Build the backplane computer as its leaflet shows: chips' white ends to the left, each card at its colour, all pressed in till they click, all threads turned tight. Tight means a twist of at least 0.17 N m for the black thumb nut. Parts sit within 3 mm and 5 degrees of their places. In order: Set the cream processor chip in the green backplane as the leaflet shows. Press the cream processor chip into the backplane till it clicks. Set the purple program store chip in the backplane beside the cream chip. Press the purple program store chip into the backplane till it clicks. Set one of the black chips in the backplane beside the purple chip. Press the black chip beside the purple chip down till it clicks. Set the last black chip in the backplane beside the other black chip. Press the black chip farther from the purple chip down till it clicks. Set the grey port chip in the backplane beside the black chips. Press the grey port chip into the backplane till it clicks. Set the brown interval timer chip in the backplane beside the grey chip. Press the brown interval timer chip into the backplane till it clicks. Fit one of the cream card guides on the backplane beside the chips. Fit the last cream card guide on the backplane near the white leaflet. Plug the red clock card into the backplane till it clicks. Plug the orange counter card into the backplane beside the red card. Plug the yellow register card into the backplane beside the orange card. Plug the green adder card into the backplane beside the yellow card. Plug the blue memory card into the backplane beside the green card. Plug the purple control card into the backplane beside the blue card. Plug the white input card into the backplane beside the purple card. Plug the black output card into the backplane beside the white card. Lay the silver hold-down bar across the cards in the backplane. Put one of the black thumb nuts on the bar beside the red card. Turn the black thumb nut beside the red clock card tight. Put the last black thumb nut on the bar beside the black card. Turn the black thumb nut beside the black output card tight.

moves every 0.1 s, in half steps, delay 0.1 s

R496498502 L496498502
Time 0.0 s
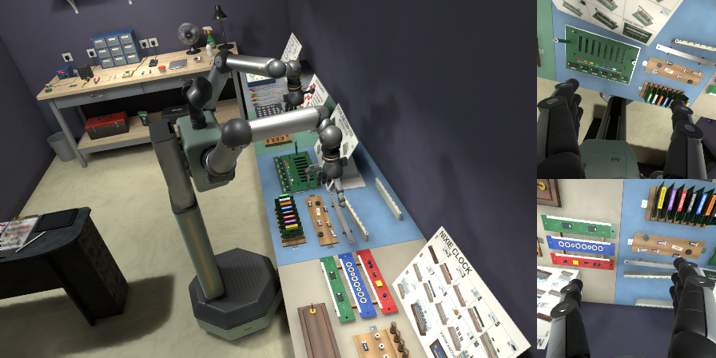C537 R536722520499600500467499594126t500425645i523574647m500574647r477574647e461645510 L512703631500600500533501405126t500576645i523426647m500426647r477426647e437637662

B500497497
B501491489
B501481478
B501472466
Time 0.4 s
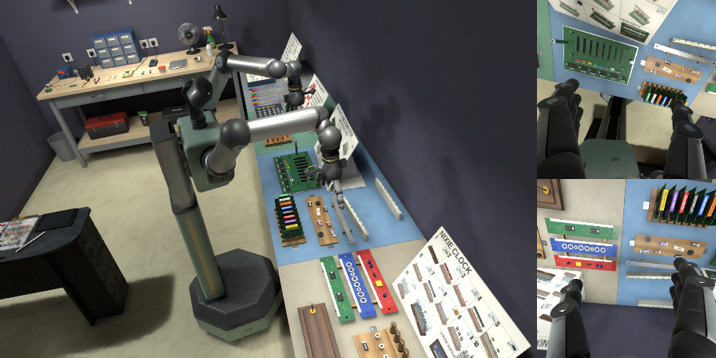C537 R535722516499600500469500595126t500425645i523574647m500574647r477574647e460645508 L513702627500600500531500405126t500576645i523426647m500426647r477426647e439637659

B501463457
B501456448
B501449440
B501445434
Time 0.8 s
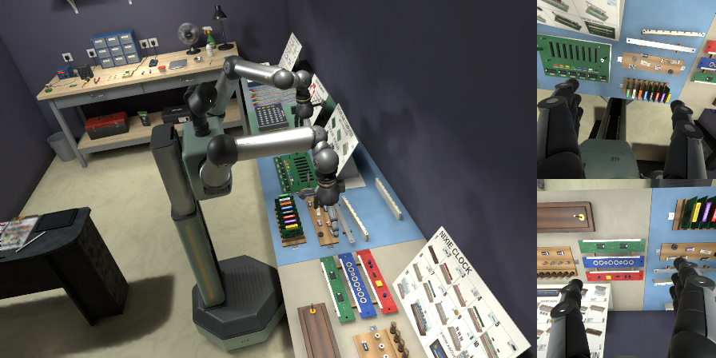C537 R526723480499600500482499598126t500425645i523574647m500574647r477574647e452645486 L520703593500600500517500401126t500576645i523426647m500426647r477426647e450637639

B500441430
B500440428
B500439427
L495498503 B500441429
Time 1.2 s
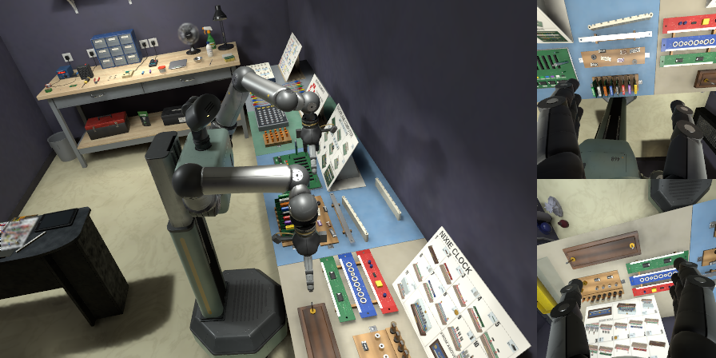C537 R504723430499600501503499600126t500425645i523574647m500574647r477574647e433645452 L522703542500600501496501400126t500576645i523426647m500426647r477426647e462637603

B500443432
B501449439
B501455445
B501461453
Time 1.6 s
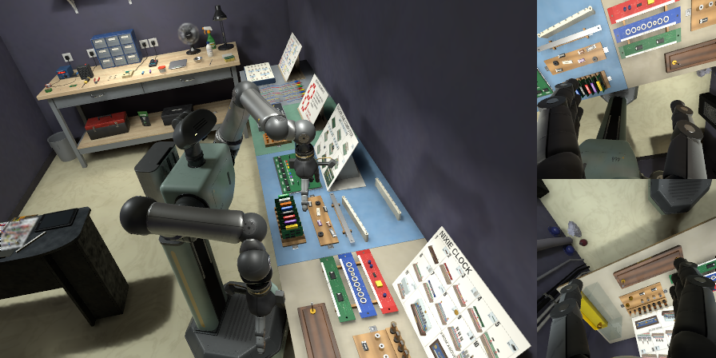C537 R473723389500600501523499597126t500425645i523574647m500574647r477574647e408645424 L513703495500600501477501403126t500576645i523426647m500426647r477426647e467637566

B501468462
B501478473
B500486483
hold
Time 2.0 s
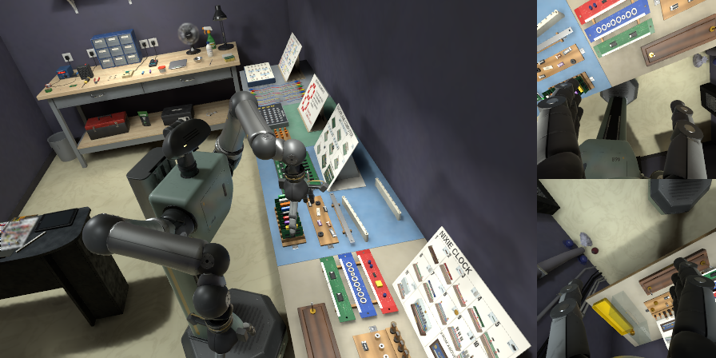C537 R454723370500600501533499594126t500425645i523574647m500574647r477574647e391645410 L505703471500600501467501406126t500576645i523426647m500426647r477426647e466637544

hold
hold
hold
hold
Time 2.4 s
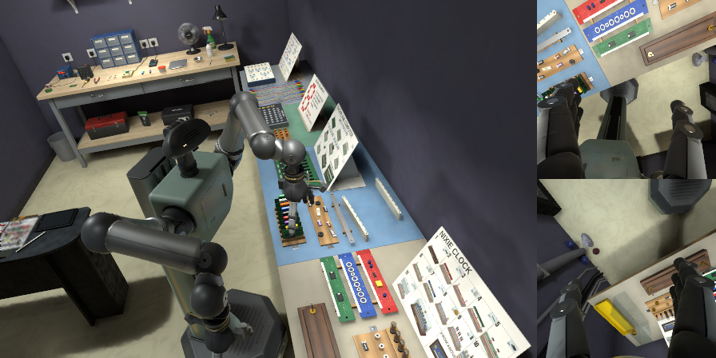C537 R454722371499600501533500594126t500425645i523574647m500574647r477574647e389645409 L505703472500600500466500406126t500576645i523426647m500426647r477426647e466637542

hold
hold
hold
hold
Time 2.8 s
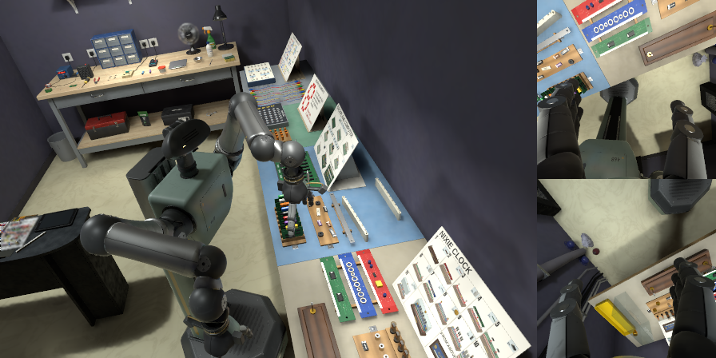C537 R454723369500600501533499594126t500425645i523574647m500574647r477574647e389645409 L504703471500600501466501406126t500576645i523426647m500426647r477426647e466637542

hold
hold
R498490501e505492497 L496490502e499494494
R498476501e505478497 L497476504e499480494
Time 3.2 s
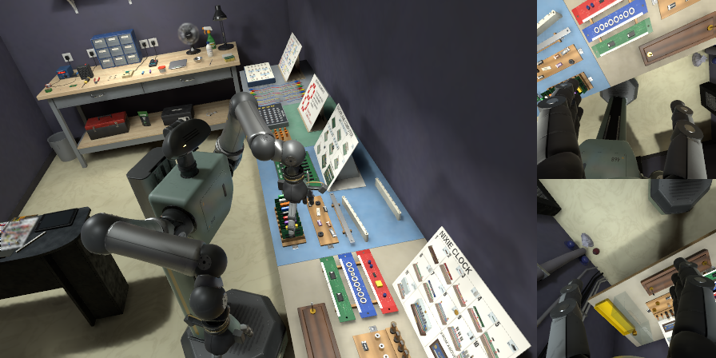C537 R454722370499600501533499594126t500425645i523574647m500574647r477574647e389645409 L504703471500600501466501406126t500576645i523426647m500426647r477426647e466637542

R497462504e504466498 L500462504e500466496
R498450505e505456502 L500452504e496460493
R498442505e509452505 L497444504e490458489
R499450503e508456503 L497452504e493462490
